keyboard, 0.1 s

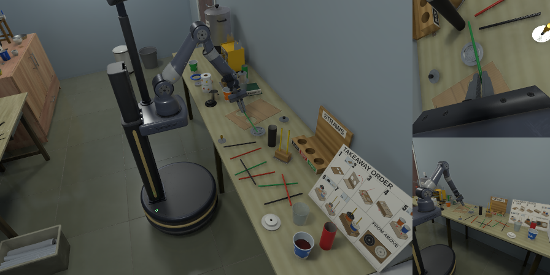R 121 1043 1506, 30 85 -44, -93 16 -32, 7. Base. Camera 1938, -7 63 77, 99 11 0

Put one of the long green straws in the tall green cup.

> d6 r9 w23 i3 e1
